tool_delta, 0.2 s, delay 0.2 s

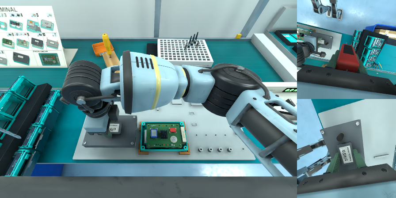R -128 402 174, 0 100 -1, 0 1 100, 41. L -322 156 111, 1 100 -1, -100 1 0, 42. Base. Head 0 54. Camera 516, 0 81 58, 100 0 0

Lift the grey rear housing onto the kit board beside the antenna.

R512501549500501500491 L500500499500500500491 B500500500
